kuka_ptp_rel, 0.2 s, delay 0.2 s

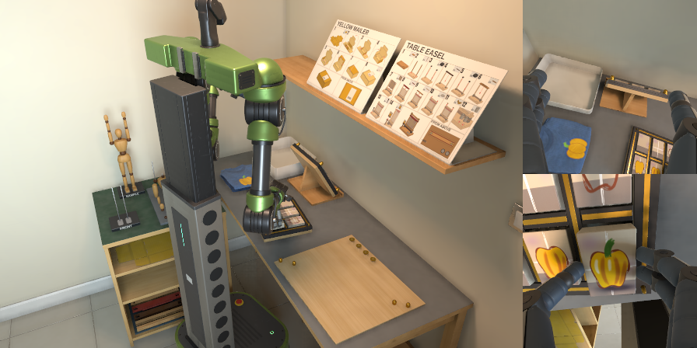R joints -38 -29 110 27 -43 137, 272 -31 72, 7 5 -100, -40 -91 -8, 55, tips 0 -36 146, 12 35 147, -12 35 147. L joints 44 8 139 86 -112 83, 474 323 516, 82 -18 -55, -14 -98 11, 126, tips 0 75 145, 12 -74 147, -12 -74 147. Torso joints 746. Base. Camera -790 -1274 1268, 54 67 -50, 77 -64 -3

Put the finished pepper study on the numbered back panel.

R: PTP_REL {A1 -0.13, A2 -0.08, A3 -0.05, A4 -0.03, A5 0.19, A6 0.06}
R: GRIP(51.9)
L: PTP_REL {A1 0.01, A2 -0.02, A3 0.06, A4 0.02, A5 0.00, A6 0.03}
